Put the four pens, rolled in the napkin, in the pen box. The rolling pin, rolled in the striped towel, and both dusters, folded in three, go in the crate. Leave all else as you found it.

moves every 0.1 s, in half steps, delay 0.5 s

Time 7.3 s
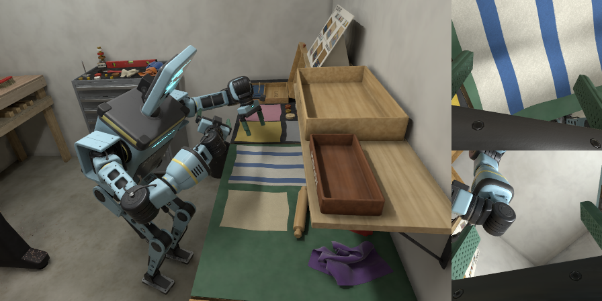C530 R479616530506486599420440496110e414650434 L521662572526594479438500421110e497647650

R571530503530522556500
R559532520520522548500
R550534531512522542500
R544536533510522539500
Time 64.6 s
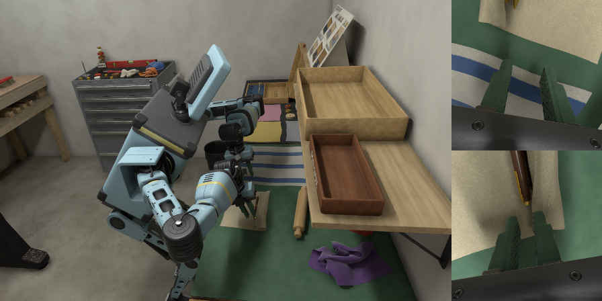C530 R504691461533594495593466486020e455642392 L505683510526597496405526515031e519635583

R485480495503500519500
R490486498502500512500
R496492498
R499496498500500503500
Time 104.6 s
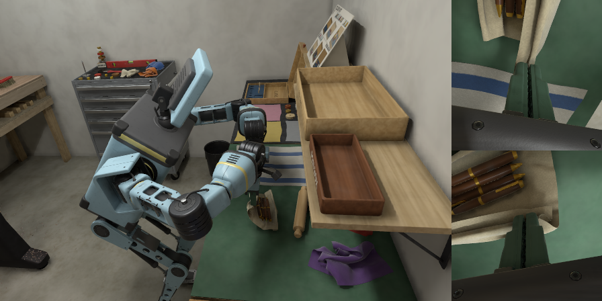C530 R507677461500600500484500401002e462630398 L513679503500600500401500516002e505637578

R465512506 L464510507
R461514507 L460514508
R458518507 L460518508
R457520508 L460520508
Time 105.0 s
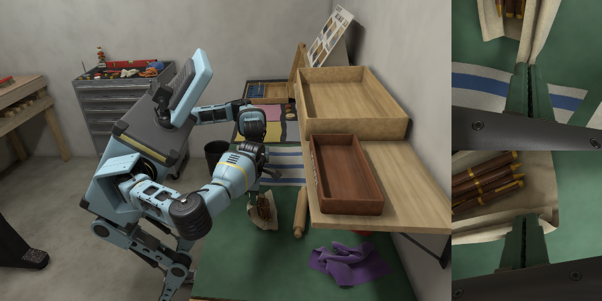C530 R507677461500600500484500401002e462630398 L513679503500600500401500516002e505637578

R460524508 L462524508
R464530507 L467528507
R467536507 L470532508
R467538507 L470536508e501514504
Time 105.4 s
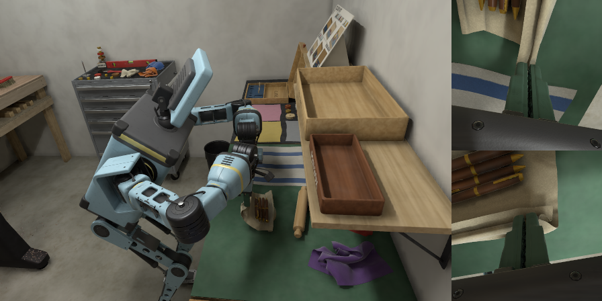C530 R498680463500600500484500401002e459631396 L504682504500600500401500516002e505639580

R467534507e496508495 L471532506
R468528506 L473526505
R470520505 L473520505
R470516505 L473516505
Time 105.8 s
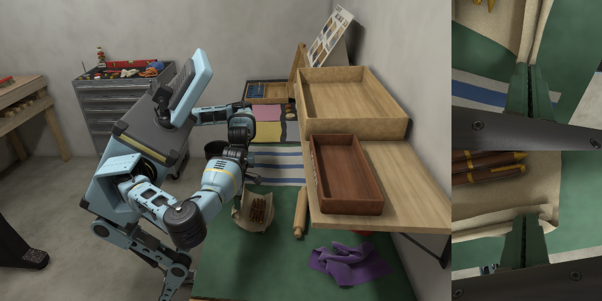C530 R491685464500600500484500401002e458634394 L497687506500600500401500516002e506643581

R470514505 L471514506
R469512503 L471512506
R470510505 L474510506
R471508503 L475508505
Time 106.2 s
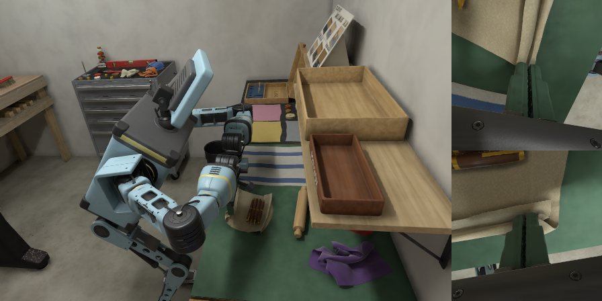C530 R484692465500600500484500401002e457636393 L491693507500600500401500516002e506645581

R474508504 L477508504
R479506503 L480508504
R483504501 L485504505
R488502502 L490502503
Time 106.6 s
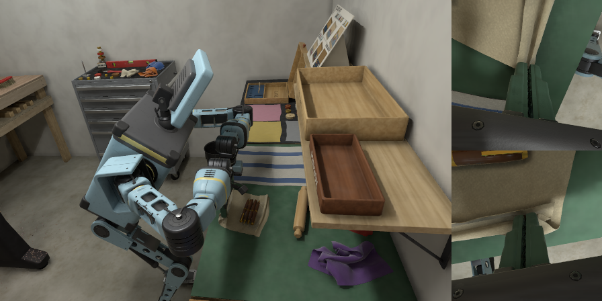C530 R478695466500600500484500401002e456638392 L485696508500600500401500516002e506647581

R493502501
hold
L500500500
hold
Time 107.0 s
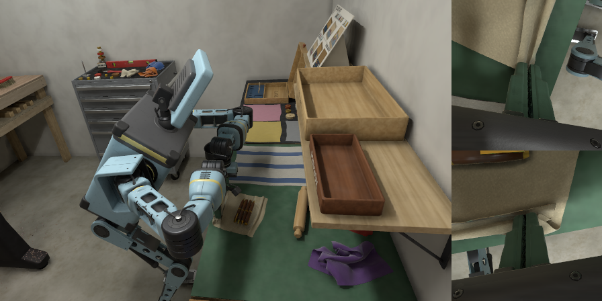C530 R473696467500600500484500401002e456639392 L480698509500600500401500516002e506648580

R502500499500500500517 L500500500500500500517
hold
R500500500
hold
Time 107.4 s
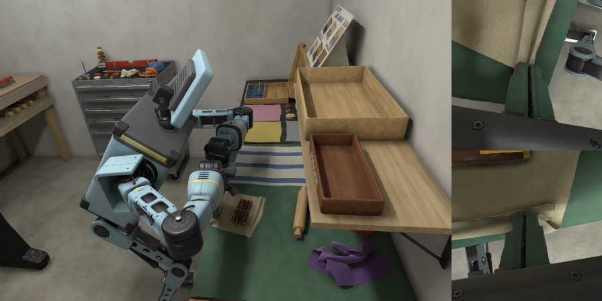C530 R472697468500600500484500401002e456639392 L479698509500600500401500516002e506648580

hold
hold
hold
hold
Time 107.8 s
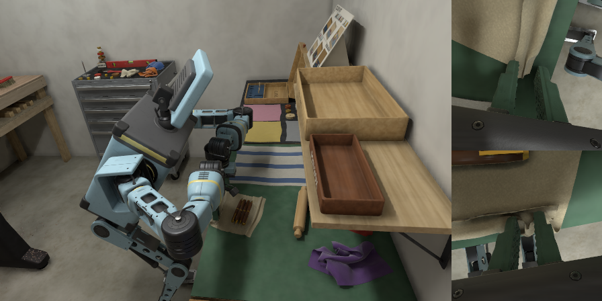C530 R472697467500600500484500401019e456639392 L479698509500600500401500516019e506649580

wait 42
R500498500500500500503 L500500500500500500503
R499492498 L498494501
R499484498500500500504 L495486504
R497476497 L494478505
R497470497500498500504 L494474505500500500506
R499472496500494500500 L498474507
R500476494500486500505 L501478507500500500505
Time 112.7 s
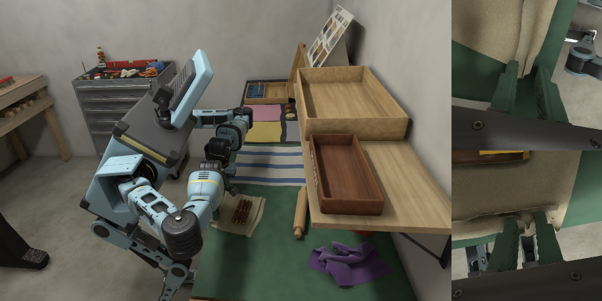C530 R472696467500600500484500401022e456638392 L479698509500600500401500516022e506648580

R504478489500478500500 L506480508500502500500
R507478484500474500505e485486492 L512480508500502500504e499480511
R512480480500472500500 L516478507500502500500
R513480478500468500505 L519478507500502500505
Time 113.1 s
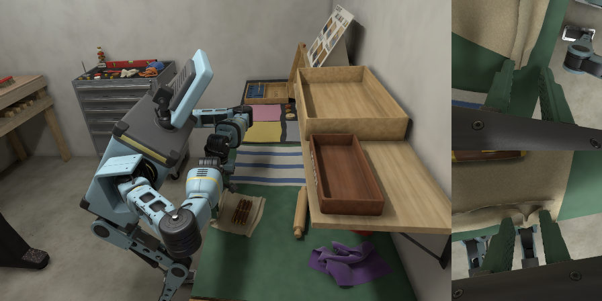C530 R471691467500600500486500401027e454636391 L478693510500600500401500516028e506646581

R515480474500466500500 L523480509
R516480473500464500504 L525480510500502500505
R518480472500464500500 L528480511500504500500
R518482469500462500505 L529480509500504500505
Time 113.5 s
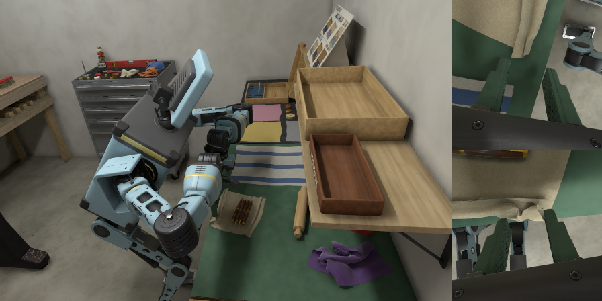C530 R472686464500600500502500400037e451633389 L480689511500600500401500517037e506642583

R520484468500462500500 L529480509
R518484469500462500505 L529482509500502500504
R519484470499462498500 L529482509
R519486470499460498505e486496493 L529484509502504499505e497478515
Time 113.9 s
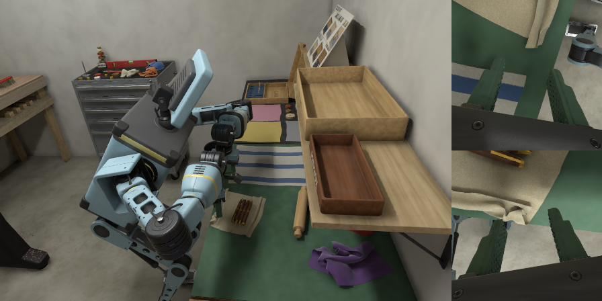C530 R475682459500600500527500404046e447634386 L485684513500600500402500519046e505640587

R519486470500462500500e486496493 L528486508e497478515
R518488472500464500504e489502493 L525486508500502500505e498488513
R516490476500466500500e492502497 L524488506500502500500e498494507
R514492480500466500505e496502498 L521492506500502500505
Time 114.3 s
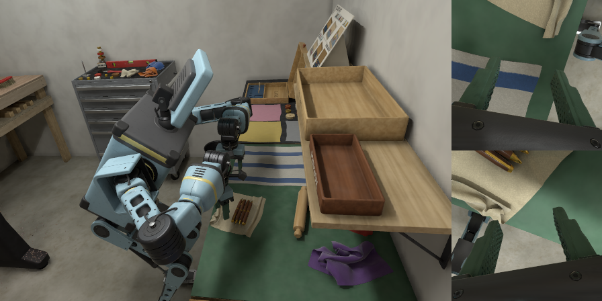C530 R479678452500600501553501415056e443635384 L491680516500600500402500521055e505639590

R511494482500468500500e496502498 L518494506500502500500
R510498487499474498500e497500500 L514496504500502500500
R505498493499484498500 L508498501
hold
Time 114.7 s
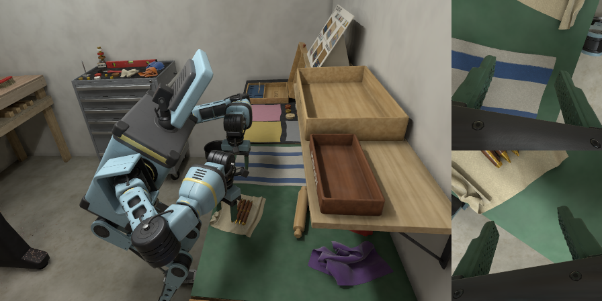C530 R483675446500600500575500433065e441634383 L497677517500600500403500523065e505635593

hold
hold
R506510500500498500492 L507508489500500500492
R513520500500496500484 L515516474500500500484
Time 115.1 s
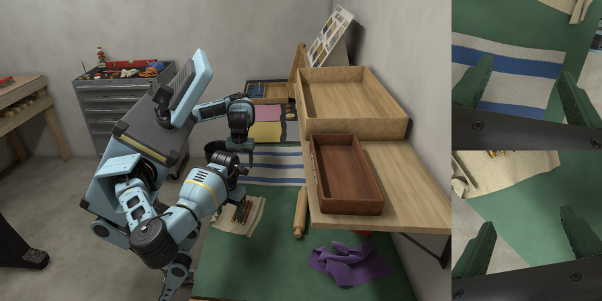C530 R486674443500600500587500451070e440635382 L500676518500600500403500524070e504635594

R520528502 L523526462
R524532503500496500492 L528530455500500500492
R525536502500494500500 L531534450
R528538502500494500492 L533538446500500500492
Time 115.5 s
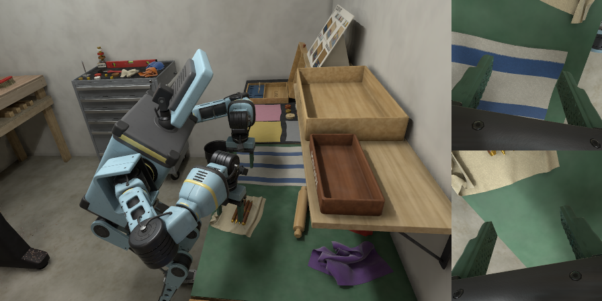C530 R486674443500600500588500452068e440635382 L501676518500600500403500524070e504635593

R528540502500496500500 L533538446
R527538504500496500492 L533536446499500498492
R524534503502494499500 L531532450
R523532502502494499492 L528528455499500498492
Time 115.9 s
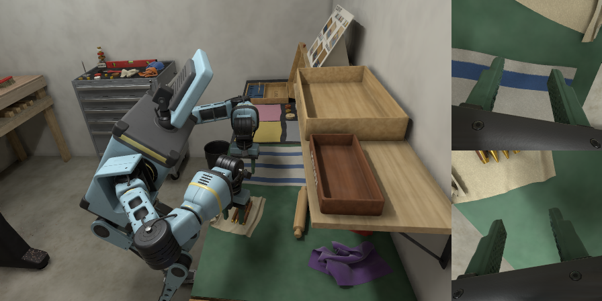C530 R490680443500600500589500455046e443638383 L506681510500600500403500524046e506639584

R517526501 L521524466
R513518502499498498500 L513518476e496500474
R507508502499498498500 L508508488
R503502500
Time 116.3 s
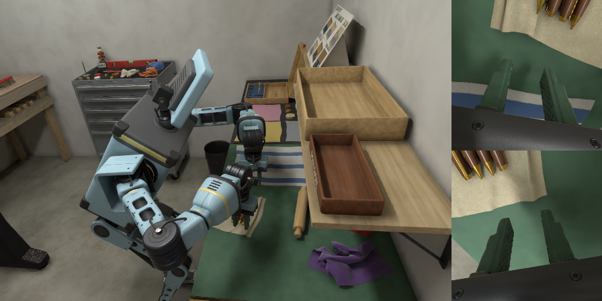C530 R496689444500600500591500458030e447641385 L513690498500600500403500524030e505643573

L500500500
hold
L500502500
R500506503500502500500 L500508497500498500500
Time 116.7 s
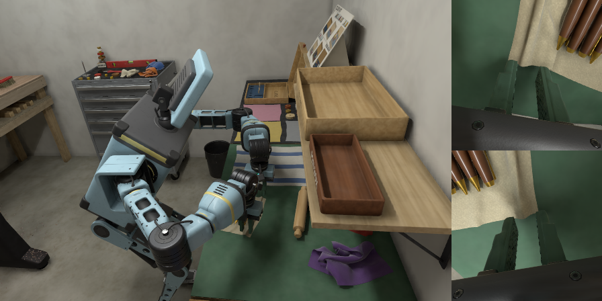C530 R500694444500600500592500461022e448643386 L517694492500600500403500524022e504643567

R498512507500504500500e505500503 L502516496500496500500
R499516508500504500500e507500505 L503520495500496500500
R499514508500504500500e507502505 L505518496500496500500
L502510496
hold
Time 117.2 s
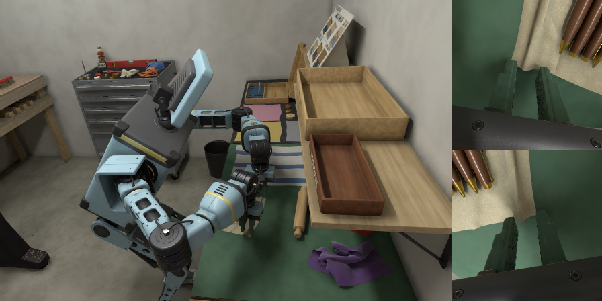C530 R500694444500600500592500461022e448643386 L517694492500600500403500524022e504644567

L500498500
hold
hold
hold
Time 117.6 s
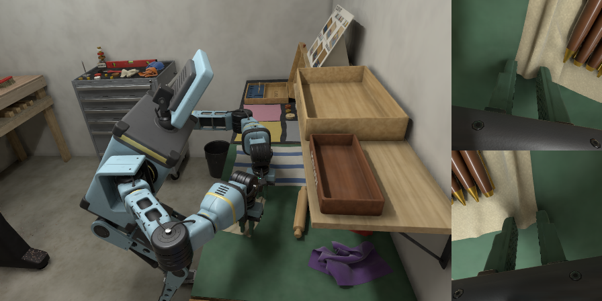C530 R500697446500600500591500458022e449644387 L518698491500600500402500521022e504646566

R500506500 L500506500
R500512500 L500512500
R500514500 L500514500
R500512500500500500496 L500510500500500500496
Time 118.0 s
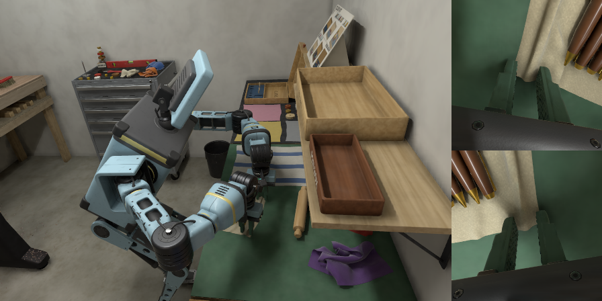C530 R500697446500600500591500458022e449644387 L518698491500600500402500521022e504646566

L498506501
R498502501500500500494 L498504501500500500496
R496502501 L496504501
R494502502501500502493 L496504501500500500493
R493502504501500502493 L494504502500500500493
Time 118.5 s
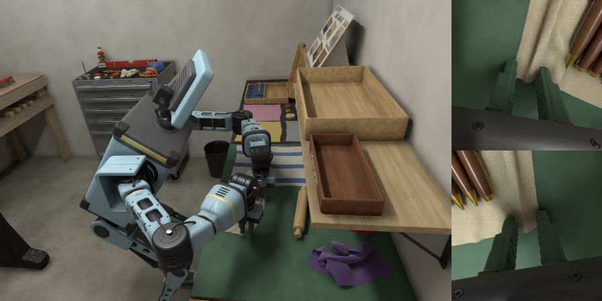C530 R500699446500600500591500458022e449645387 L518700491500600500402500521022e504647566

R493502504 L491504502
R494502502 L493504501500500500495
hold
hold
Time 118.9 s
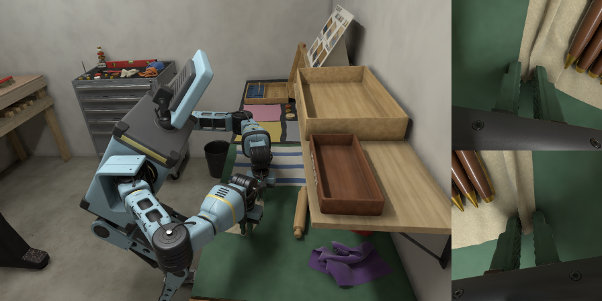C530 R499699446500600500591499458008e449645387 L517700491500600500402500521008e504647566

L498504501
hold
hold
R504498499 L503500500
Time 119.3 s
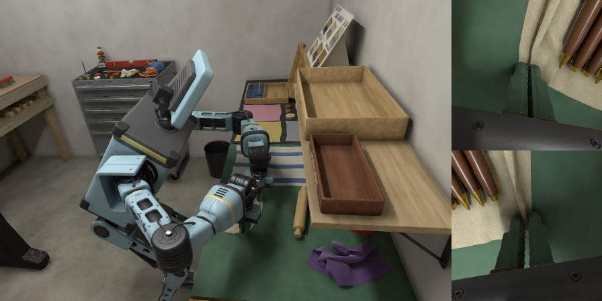C530 R498699447500600500591500458007e449645386 L516700491500600500402500521002e505647567

R507492499 L503496500
R513492500500496500500 L506494500
R517496499499494498500 L508496501
R521500500500490500500 L511498504
R527500501500488500500 L511500507
R530500501500488500500 L512500508500498500500
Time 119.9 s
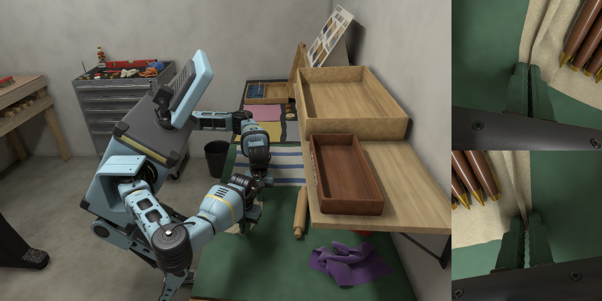C530 R498699446500600500591500458007e449645387 L516700491500600500402500521002e505647567

R533500501500488500500 L512500508
R534500503500488500500 L514500507
R534500503499488498500e517494514 L515500508
R533500501499488498500e517492514 L516500507500498500500
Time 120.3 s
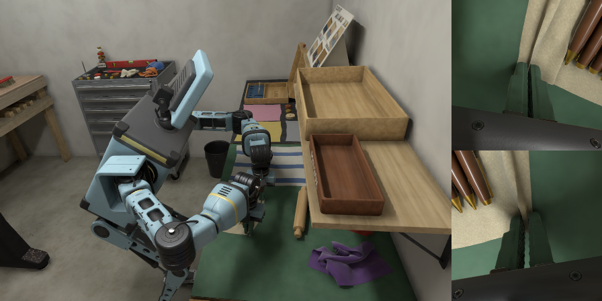C530 R503698446500600500593500464007e452645388 L518700492500600500402500521002e505647567

R531500502500490500500 L516500507
R531502502500492500500 L518502506
R531498502500494497500 L522498505500498500500
R531500502 L525498505
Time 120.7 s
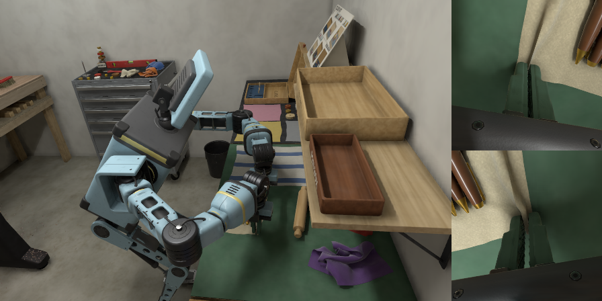C530 R510698447500600500596500473007e456644392 L521700494500600500402500520002e505647568

R534500503500496500500 L527500504500498500500
R534500503 L529500504
R531500502500496500500 L529500504502498499500
R528500502500496500500 L527500504
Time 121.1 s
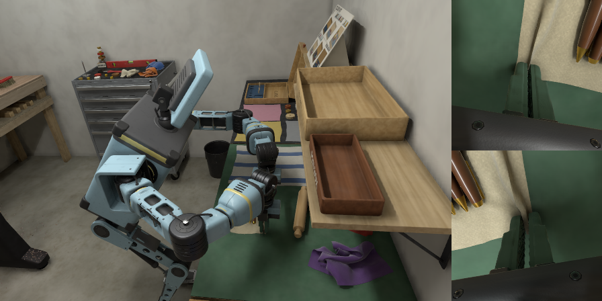C530 R517698448500600500598500479007e460644395 L525700495500600500402500519002e505647569

R524500503499496498500 L523500502500498500500
R518500503 L520500502
R514500501500498500500 L514500501499498498500
R508500501
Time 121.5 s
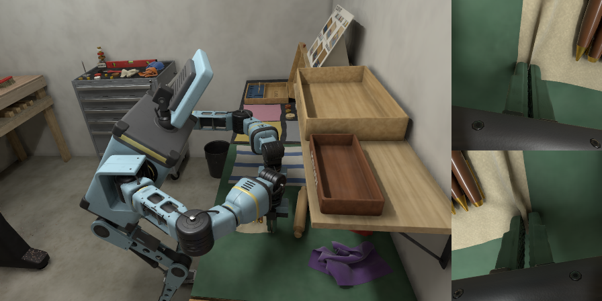C530 R524698448500600500598500481007e464644399 L531700496500600500402500517002e505647568

hold
R500500500
hold
hold
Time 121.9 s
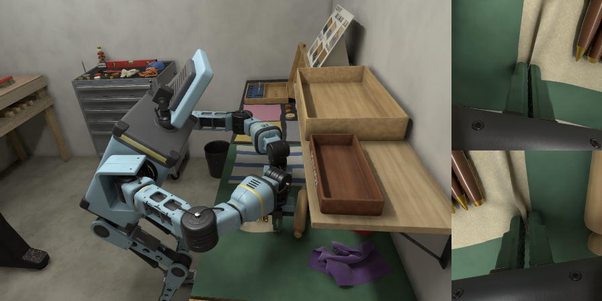C530 R528698449500600500599500484007e467645401 L535700496500600500401500516002e504647566

R497494500 L500494500501500502500
R496488501 L497488500
R494482502 L493482501e500484506
R493482501 L491482502
R490480501 L491482502
R490482501 L490482501
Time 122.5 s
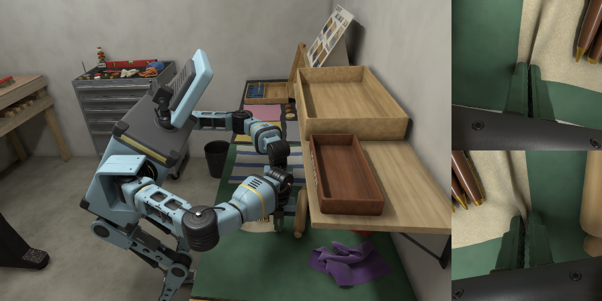C530 R528698449500600500599500484007e467645402 L536700496500600500401501516002e504647566

R491482502 L488482502
R490484503 L488484502
R487486503 L488486502
R486486502e491486492 L487486503
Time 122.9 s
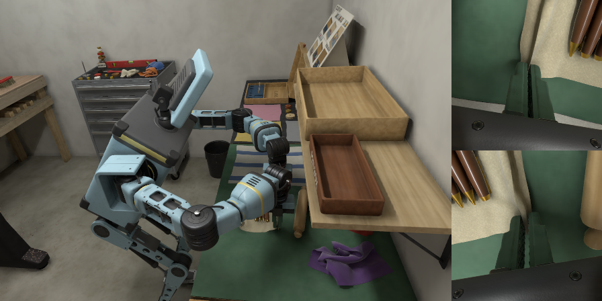C530 R527694449500600500599500484007e466643401 L534696497500600500401500516002e504644567

R486488502 L487488503
R488488502 L486488502
R486492502 L486492502
R486490502 L486490502
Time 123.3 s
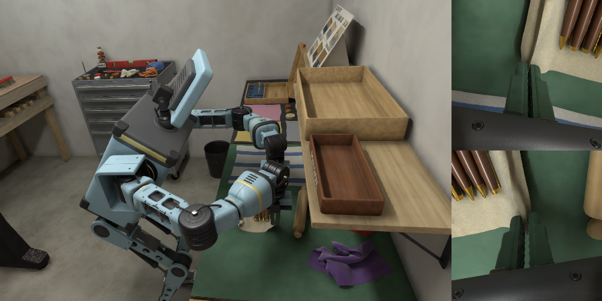C530 R524691450500600500599500484007e465641400 L532692497500600500401500516002e505642568

R484490503 L484492503
R484492503 L484492503
R488494502 L487494503
R491496502 L491496502
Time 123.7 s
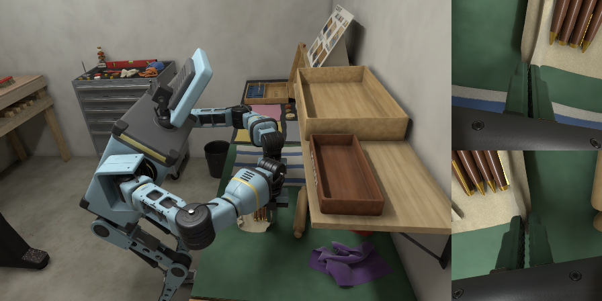C530 R521688450500600500599500484007e463639398 L529690497500600500401500516002e505641570

L496498501
hold
hold
R500500500
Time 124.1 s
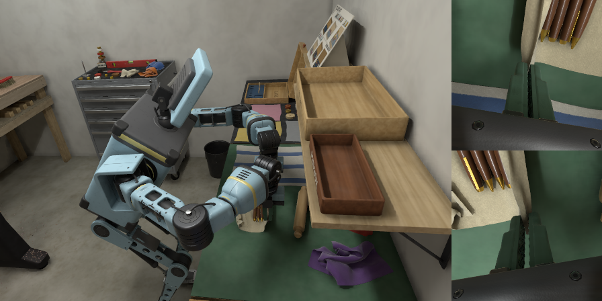C530 R518686450500600500599500484007e462639397 L526688498500600500401500516002e505640571

L503500500
R509504498 L509504498
R517510496 L516510497
R523516496 L523516496
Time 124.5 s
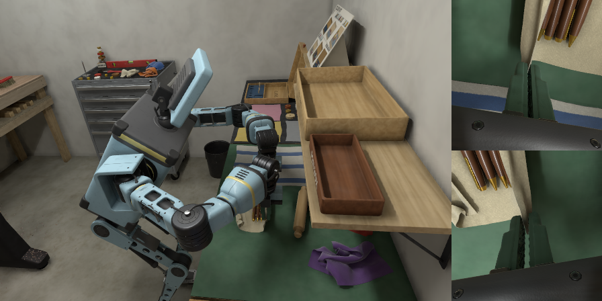C530 R517686451500600500599500484007e462639397 L525687498500600500401500516002e505640571

R526518496 L527518495
R527520495 L527520495
R527522495 L526522496
R523524496 L523524496
R519524497 L520524496
